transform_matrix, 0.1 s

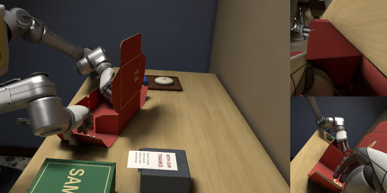R 625 -212 27, -1 42 -91, -2 91 42, 32, tips 15 27 134, 26 74 135, 7 75 135, -11 43 71. L 650 99 24, 79 1 -61, -1 100 0, 0, tips 17 -40 134, 25 -55 135, 4 -52 134, -11 -46 60. Base. Camera 1029 -963 473, -25 90 -35, 96 29 6
right matrix: -1.000 -0.020 -0.014 0.625 -0.024 0.906 0.424 -0.212 0.004 0.424 -0.906 0.027; gripper: 0.032; thumb: 0.015 0.027 0.134; index: 0.026 0.074 0.135; middle: 0.007 0.075 0.135; ring: -0.011 0.043 0.071
left matrix: -0.611 -0.013 0.791 0.650 -0.005 1.000 0.012 0.099 -0.791 0.003 -0.611 0.024; gripper: 0.000; thumb: 0.017 -0.040 0.134; index: 0.025 -0.055 0.135; middle: 0.004 -0.052 0.134; ring: -0.011 -0.046 0.060
base: 0.000 0.000 0.000

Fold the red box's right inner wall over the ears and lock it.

right matrix: -1.000 -0.022 -0.008 0.624 -0.024 0.924 0.382 -0.195 -0.001 0.382 -0.924 0.028; thumb: 0.014 0.027 0.134
left matrix: -0.601 -0.010 0.799 0.651 -0.007 1.000 0.007 0.099 -0.799 -0.001 -0.601 0.017; thumb: 0.009 -0.069 0.121; index: 0.022 -0.043 0.130; middle: 0.006 -0.040 0.127
